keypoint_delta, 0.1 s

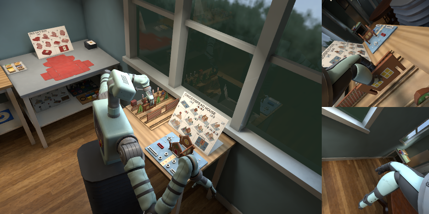R 261 1019 600, 0 100 0, 93 0 -35, 81, tips 13 -10 103, 18 89 104, 3 90 105. L -29 1172 1442, 0 100 0, -65 0 76, 3, tips 12 -33 104, 19 -48 107, 3 -49 107. Base. Camera 1297, 3 64 77, 100 -5 0

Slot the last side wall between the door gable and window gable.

R500500500500500500501501500 L512462480504500496498499503t499492497i500503500m501504499 B500500500
